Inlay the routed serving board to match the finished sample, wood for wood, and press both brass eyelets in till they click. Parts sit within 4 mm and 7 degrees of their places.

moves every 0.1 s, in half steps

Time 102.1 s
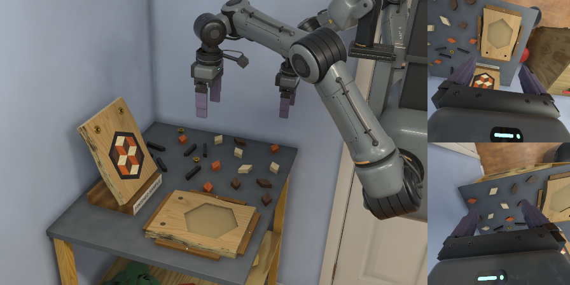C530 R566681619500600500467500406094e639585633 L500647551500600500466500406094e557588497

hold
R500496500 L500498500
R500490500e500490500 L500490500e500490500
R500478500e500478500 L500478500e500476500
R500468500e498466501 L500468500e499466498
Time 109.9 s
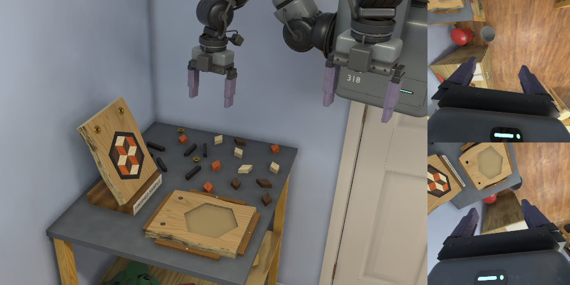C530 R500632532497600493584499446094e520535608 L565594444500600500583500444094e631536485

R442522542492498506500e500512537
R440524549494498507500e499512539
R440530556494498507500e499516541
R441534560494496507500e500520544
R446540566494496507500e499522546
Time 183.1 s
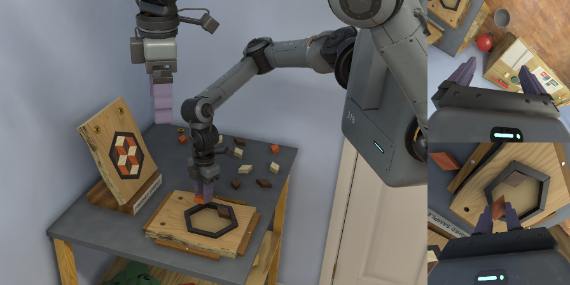C530 R498729559500600500565500424030e541630610 L479594444500600500518500402094e555536426

R516530511
R512528508
R507524504
R502516501
R500512500
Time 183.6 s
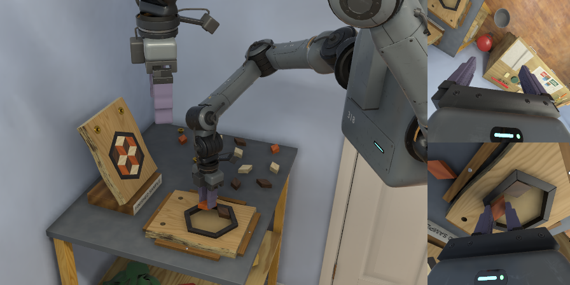C530 R500736561500600500565500424030e542632611 L479594444500600500518500402094e555536426

R501512502
R501512502
R501512504
R501510504500502500510
R501506502500502500504
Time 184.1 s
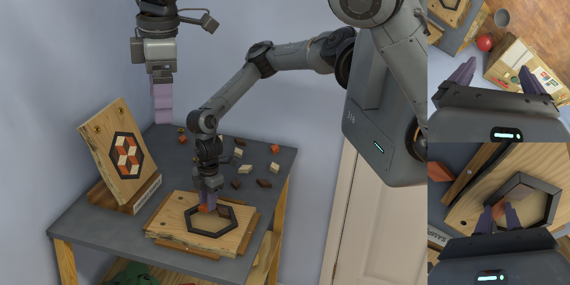C530 R500739562500600500565500424030e543633610 L479594444500600500518500402094e555536426

hold
hold
hold
hold
hold
hold
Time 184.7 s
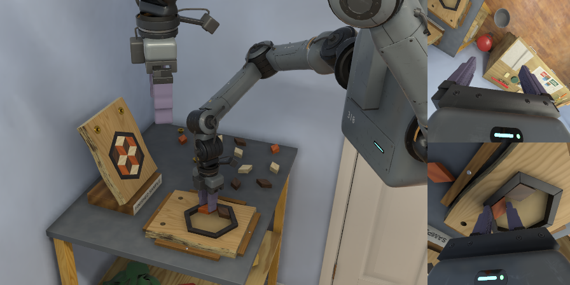C530 R501739562500600500564500424034e543633610 L479594444500600500518500402094e555536426

R503486505500498500500
R507474512
R519474541500494500500
R536482571500490500510
R550490593500486500500
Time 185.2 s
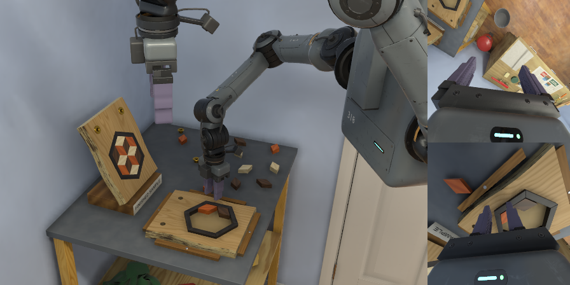C530 R506734573500600500569500428034e549626616 L479594444500600500518500402094e555536426

R554496601498484499500
R554500603498484499500
R554500603500484500500
R556500603500486500500
R556500603500486500500
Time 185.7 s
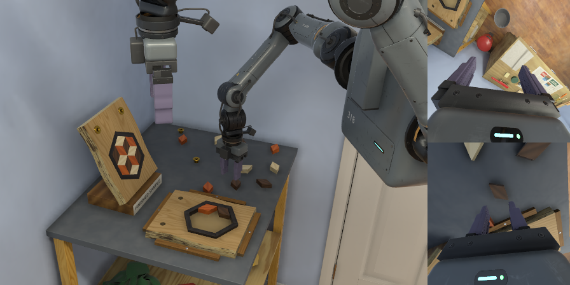C530 R521734602500600500579500439044e564610626 L479594444500600500518500402094e555536426

R554500601500484500500
R551500598500486500500
R543502583500488500500
R535504566500490500500
R523506544500494500500
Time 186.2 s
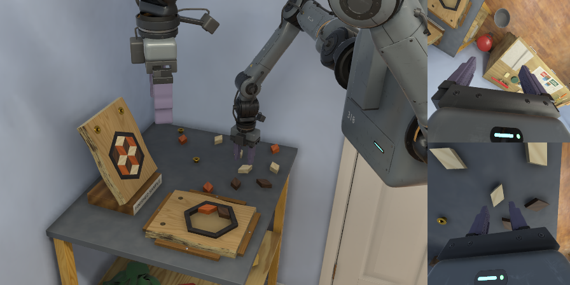C530 R533734625500600500586500448044e571600627 L479594444500600500518500402094e555536426

R513506527500496500500
R504504509
hold
hold
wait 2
R502512501
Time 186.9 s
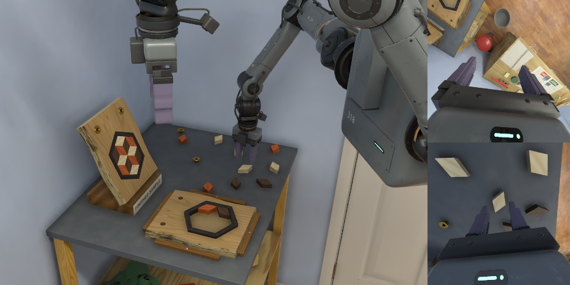C530 R534735627500600500586500450044e571600627 L479594444500600500518500402094e555536426

R502526501500502500500
R502532499
R500532500
R500526500
R500518500502502501475
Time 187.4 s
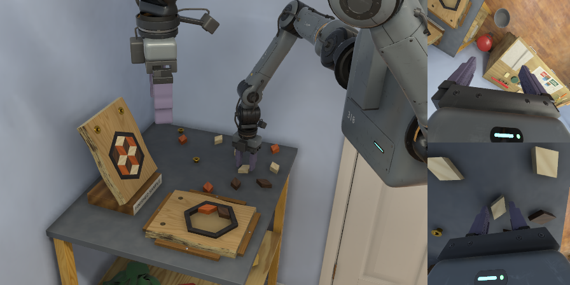C530 R535743627500600500586500449044e569606627 L479594444500600500518500402094e555536426

R500508500
R500502500500500500500
hold
hold
hold
R500498500
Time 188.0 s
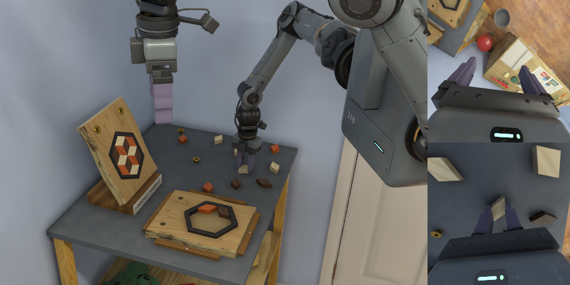C530 R535744627500600500586500448030e568607627 L479594444500600500518500402094e555536426

R500486500
R498470493500498500500
R489452472500492500500
R478440446500486500500
R470442423500478500500
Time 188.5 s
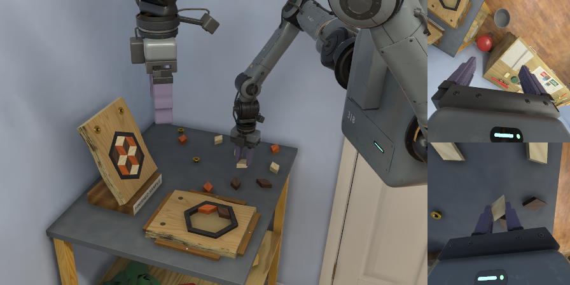C530 R531732618500600501589500455030e571600627 L479594444500600500518500402094e555536426

R466454407498474499500
R461474395498472499500
R461488391500470500500
R459496388500470500500
R459500390500470500500
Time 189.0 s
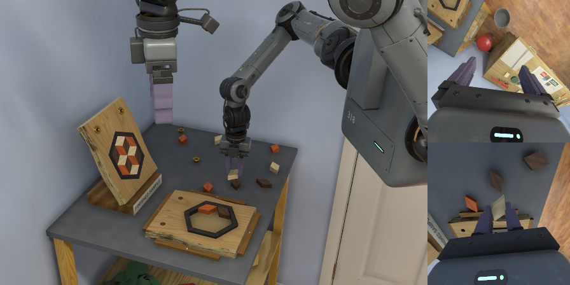C530 R521727589500600500598500482030e566607626 L479594444500600500518500402094e555536426

R459502390500470500500e443568475
R459502390501470498500e434566469
R458498392500470500500
R463500398500472500500
R469502412500476500500
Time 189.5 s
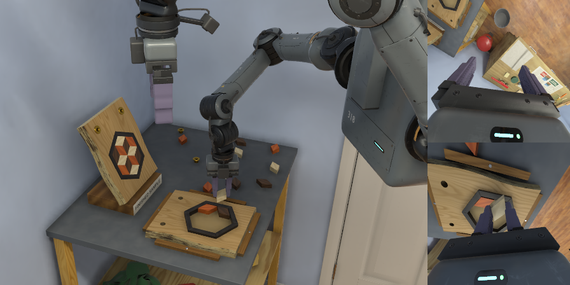C530 R510727560500600500600500509030e549625617 L479594444500600500518500402094e555536426

R474500430500482500500
R484500454500488500500
R489500474500492500500
R495500488
hold
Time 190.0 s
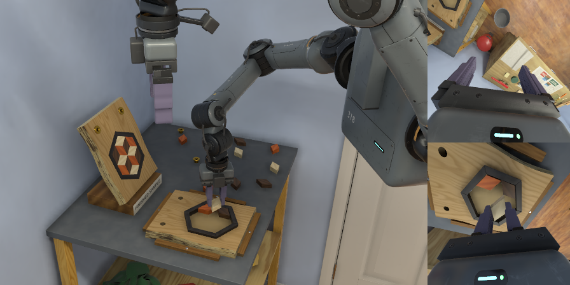C530 R507727551500600500598500518030e541631610 L479594444500600500518500402094e555536426

R501500498
hold
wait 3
R498508506
R496518513
R495526517
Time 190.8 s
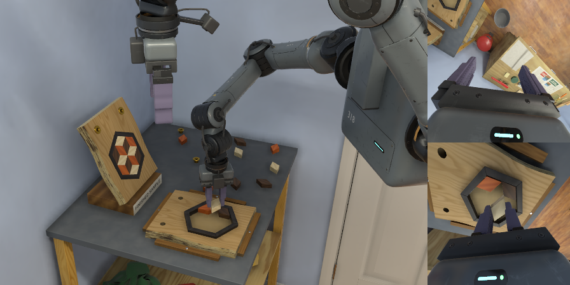C530 R506729552500600500598500518030e541632610 L479594444500600500518500402094e555536426

R495530517
R494528513
R498524508
R499518504
R500512500
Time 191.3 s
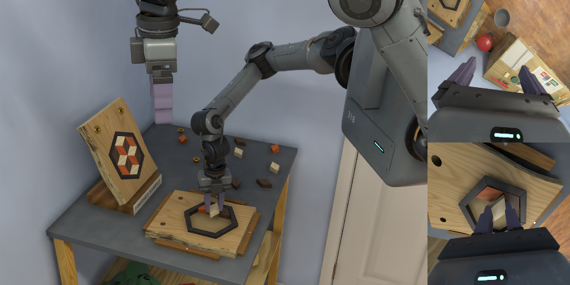C530 R505736555500600500598500518030e542633610 L479594444500600500518500402094e555536426

R499510502
R501512504
R503512505
R505510505500502500510
R503506505500502500504
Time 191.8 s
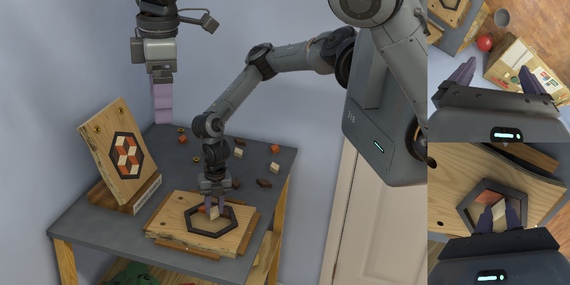C530 R506739556500600500598500518030e543634610 L479594444500600500518500402094e555536426

R499502502500500500500
hold
R500500500
hold
hold
hold
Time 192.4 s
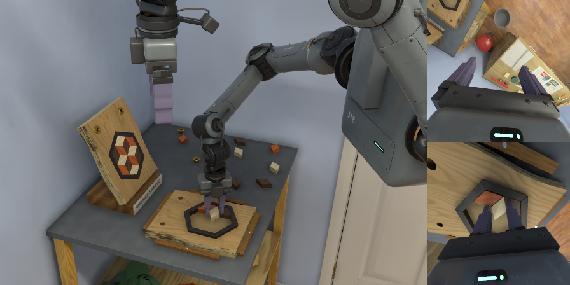C530 R506739556500600500598500518034e543634610 L479594444500600500518500402094e555536426

R503486505
R511474513500498500500
R532474542500492500500
R555482570500486500510
R568490588500482500500
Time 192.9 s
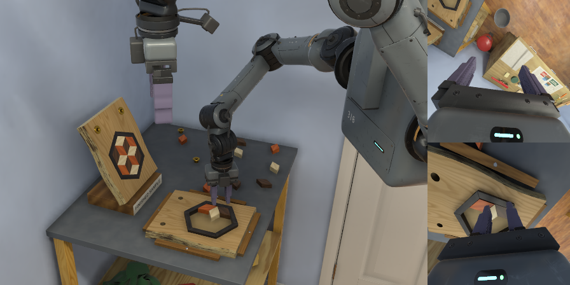C530 R512734565500600500597500523034e550627617 L479594444500600500518500402094e555536425

R573498594500480500500
R574500596500480500500
R576500599498480499500
R574500598500480500500
R574500598500482500500
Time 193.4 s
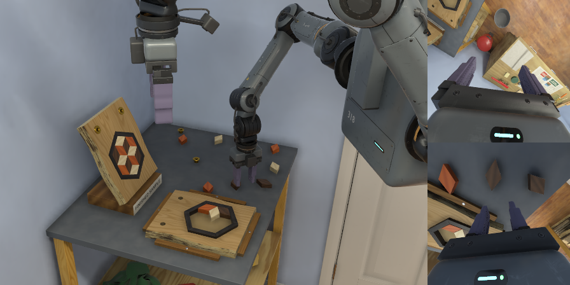C530 R533734592500600500591500541044e567607626 L479594444500600500518500402094e555536425

R574500596500482500500
R576500599500480500500
R574500596500480500500e535456502
R571500593500482500500e529464500
R562502580499484502500e515474498
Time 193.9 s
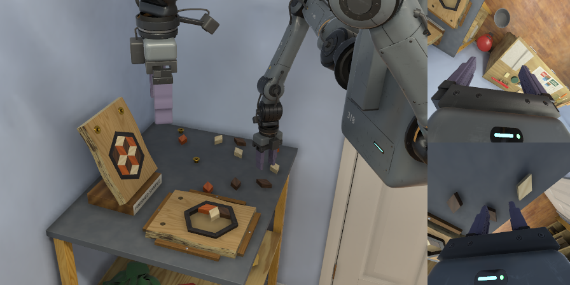C530 R553734618500600500582500557044e576593628 L479594443500600500518500402094e555536426

R552502567500486500500
R535504545500492500500
R519506526500496500500
R509506511
hold
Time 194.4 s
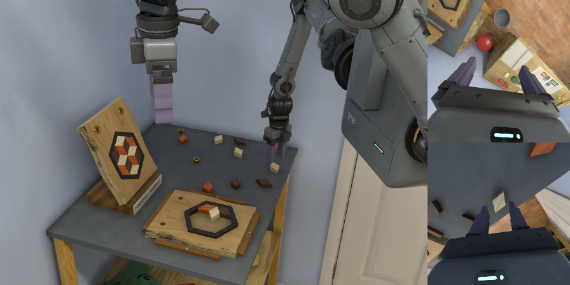C530 R562735630500600500578500563044e577591627 L479594444500600500518500402094e555536426

hold
R500500500
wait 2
R500512500
R500526500
R500532500
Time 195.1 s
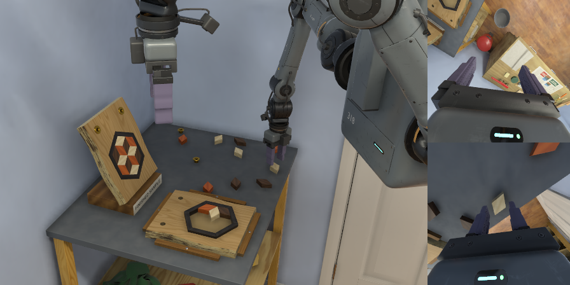C530 R562739630500600500578500563044e575594628 L479594444500600500518500402094e555536426

R500532500
R500526500
R500518500500500500475
R499508502
hold
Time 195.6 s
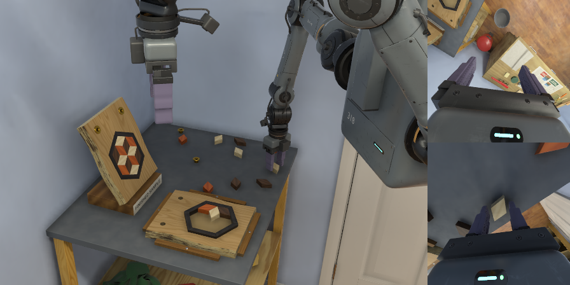C530 R562744630500600500578500563044e573599628 L479594444500600500518500402094e555536426

hold
hold
R500500500
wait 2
R500498500
R501484498
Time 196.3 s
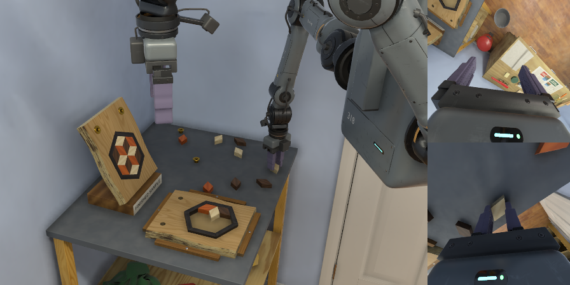C530 R562744630500600500578500563030e573599628 L479594444500600500518500402094e555536426

R496466493
R484448470500504500500
R471436442500510500500
R460444416500514500500
R451460401498516499500
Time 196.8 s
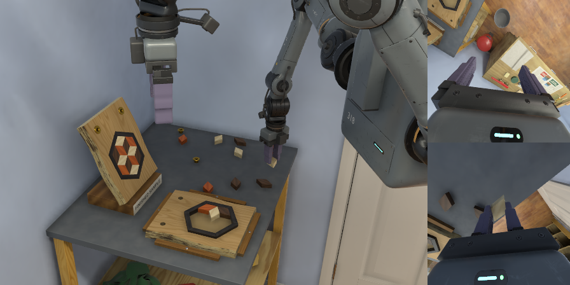C530 R556730618499600501582500558030e577588627 L479594444500600500518500402094e555536426

R448478391498516499500
R444490390500516500500
R445498388501518498500
R445500388501518498500
R444500390500518500500
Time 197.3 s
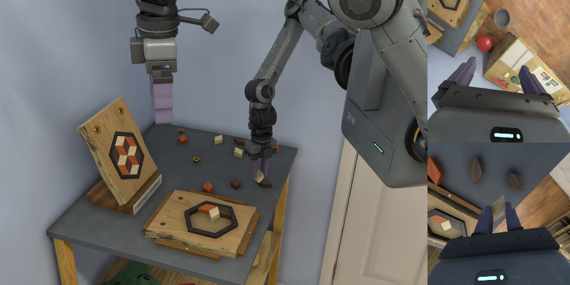C530 R541727588500600500590500544030e571600627 L479594444500600500518500402094e555536426

R444500390500518500500
R445502388500516500500
R445502388500516500500e424590461
R446500391500518500500
R445500395500518500500
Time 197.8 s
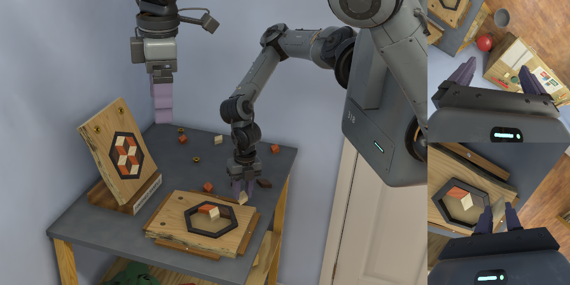C530 R526727557500600500596500528030e552625618 L479594444500600500518500402094e555536426

R456502408500514500500
R465500426500512500500
R475500449500508500500
R485500471500504500500e470508473
R493500488500502500500e479494486
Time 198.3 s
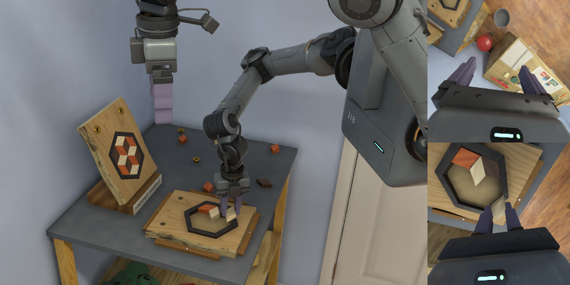C530 R517727539500600500598500519030e538636606 L479594443500600500518500402094e555536426

R497500495e489492495
hold
hold
hold
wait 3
R497508510
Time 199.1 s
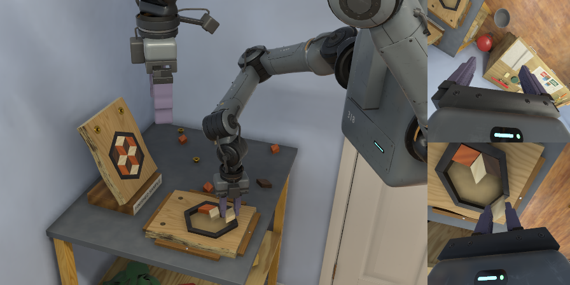C530 R517727539500600500598500519030e537635605 L479594444500600500518500402094e555536426

R495516517
R491524523
R491528523
R493528519500502500500
R497524512
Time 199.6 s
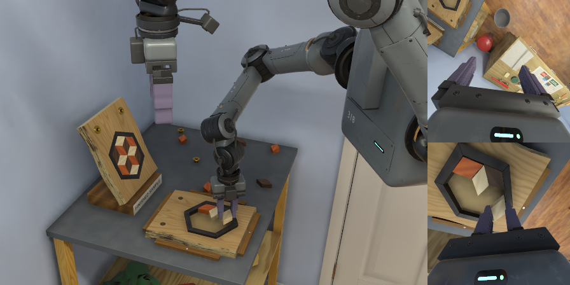C530 R515734544500600500598500518030e540635607 L479594444500600500518500402094e555536426

R499518504
R500512500
R501512498
R502512499
R506510500
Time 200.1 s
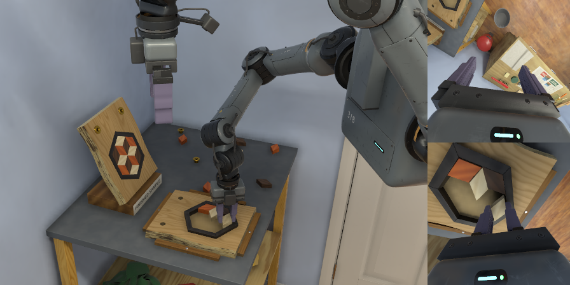C530 R515738544500600500598500518030e540637607 L479594444500600500518500402094e555536426

R506510502500500500510
R502506501500500500504
R500502500
hold
hold
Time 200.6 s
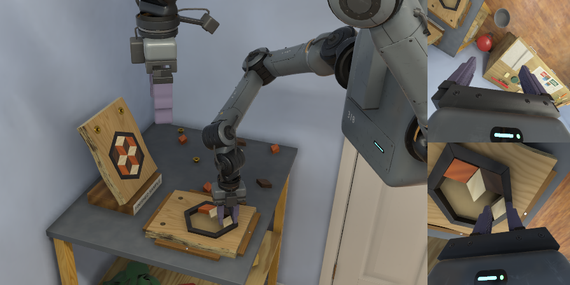C530 R516739544500600500598500518034e540637607 L479594444500600500518500402094e555536426

hold
hold
hold
R503486505
R510472517500498500500
R527472549500492500500
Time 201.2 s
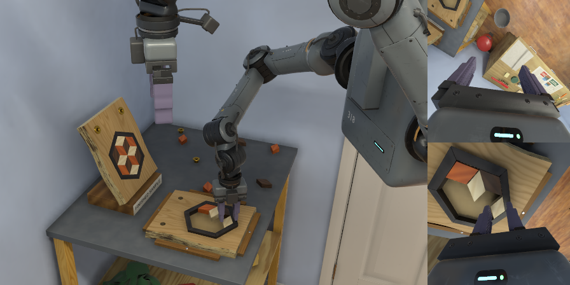C530 R517736546500600500598500518034e541635609 L479594443500600500518500402094e555536426

R547484582500486500510
R560494603500484500500
R563498607500484500500
R562498609500484500500
R564500612500484500500
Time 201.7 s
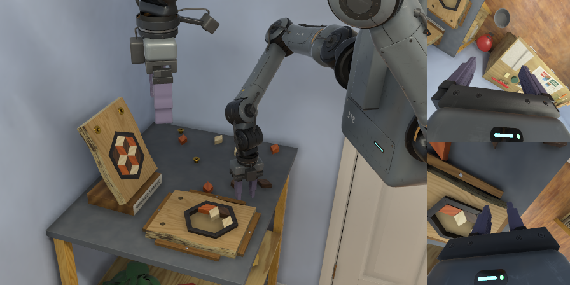C530 R532734573500600500595500532043e560617624 L479594444500600500518500402094e555536426

R562500609500484500500
R561500607500484500500
R554502595499486502500
R544504579499488502500
R531504552500492500500
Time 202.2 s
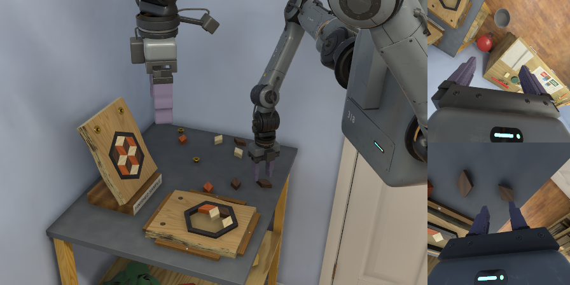C530 R547734600500600500589500545044e572599628 L479594444500600500518500402094e555536426

R518506530
R508506515
hold
hold
hold
hold
